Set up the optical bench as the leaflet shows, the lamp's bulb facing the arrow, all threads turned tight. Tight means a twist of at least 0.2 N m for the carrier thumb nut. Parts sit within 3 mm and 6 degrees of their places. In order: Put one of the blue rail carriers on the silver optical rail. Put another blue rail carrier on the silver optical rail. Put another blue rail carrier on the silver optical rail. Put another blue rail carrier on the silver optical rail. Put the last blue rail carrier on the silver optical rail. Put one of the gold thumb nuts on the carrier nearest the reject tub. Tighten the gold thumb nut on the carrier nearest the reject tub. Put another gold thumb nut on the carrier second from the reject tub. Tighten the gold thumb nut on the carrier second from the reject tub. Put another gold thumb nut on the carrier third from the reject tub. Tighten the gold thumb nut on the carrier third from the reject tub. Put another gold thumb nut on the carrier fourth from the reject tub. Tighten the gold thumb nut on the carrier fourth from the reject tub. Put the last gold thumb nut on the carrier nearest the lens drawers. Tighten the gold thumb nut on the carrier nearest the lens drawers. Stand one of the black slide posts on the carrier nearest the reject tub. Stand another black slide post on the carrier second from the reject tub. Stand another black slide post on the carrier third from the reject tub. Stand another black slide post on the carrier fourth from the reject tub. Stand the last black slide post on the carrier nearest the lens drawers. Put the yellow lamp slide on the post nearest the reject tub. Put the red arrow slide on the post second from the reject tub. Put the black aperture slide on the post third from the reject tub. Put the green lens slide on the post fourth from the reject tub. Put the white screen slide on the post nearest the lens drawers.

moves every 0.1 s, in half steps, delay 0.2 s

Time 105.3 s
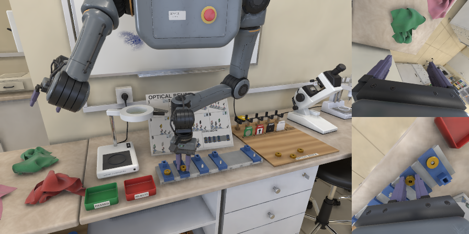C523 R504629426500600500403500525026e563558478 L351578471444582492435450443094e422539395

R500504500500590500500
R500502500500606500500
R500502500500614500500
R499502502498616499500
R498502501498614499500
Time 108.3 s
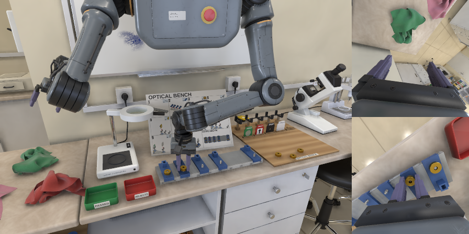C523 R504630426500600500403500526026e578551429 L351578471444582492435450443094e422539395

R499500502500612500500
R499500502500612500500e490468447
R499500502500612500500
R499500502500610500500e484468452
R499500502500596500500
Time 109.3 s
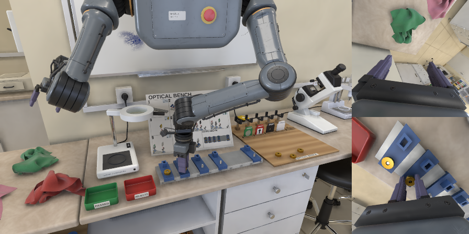C523 R504630426500600500534500594026e572537406 L351578471444582492435450443094e422539395

hold
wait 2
R500500500500468500500e509514519
R500500500500434500500
R502502501500410500500
R500500500500396500500e517536549
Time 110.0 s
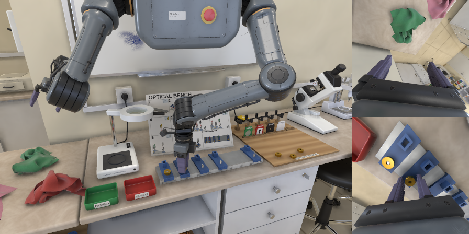C523 R504630426500600500518500598035e574539409 L351578471444582492435450443094e422539395

R500500500500388500500
R499502502500386500500e511534555
R501500498500388500500
R500500500500388500500e506530560
R500500500498388499500
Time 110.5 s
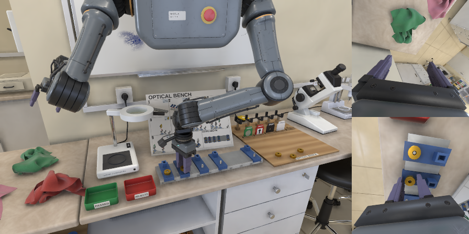C523 R504630426500600501426500567035e578548423 L351578471444582492435450443094e422539395

R499502502498388499500e499528568
R498500499500388500500
R500500500500386500500e495524576
R501500498498386499500
R500500500500388500500
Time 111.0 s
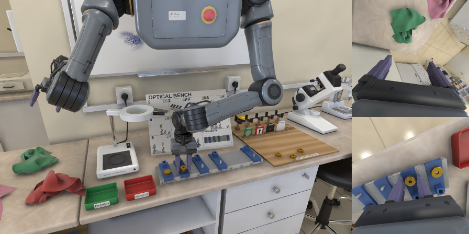C523 R504630426500600500406500466035e578556442 L351578471444582492435450443094e422539395

R500500500500388500500
R500500500498388499500
R500500500498390499500
R500498500500388500500
R498498499500388500500
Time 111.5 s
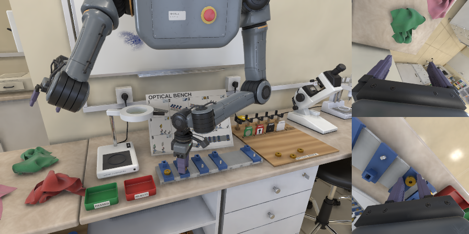C523 R504630426500600500487500401035e578559460 L351578471444582492435450443094e422539395

R498500499498390499500
R501500498498390499500
R501500498500388500500
R500500500500388500500
R498500501498388499500
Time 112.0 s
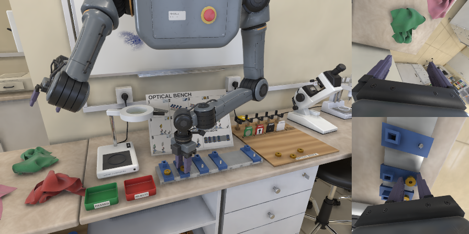C523 R504630426500600501582500442035e579558470 L351578471444582492435450443094e422539395

R500500500498388499500
R501500498498388499500
R500500500498388499500
R500500500500388500500
R500500500500388500500
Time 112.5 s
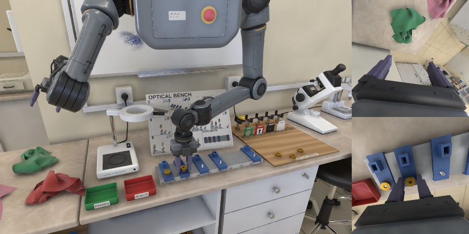C523 R504630426500600500589500545035e579558473 L351578471444582492435450443094e422539395

R498500499498388499500
R499500498498388499500e490500499
R501500498500388500500
R502500499500388500500
R499500502500388500500
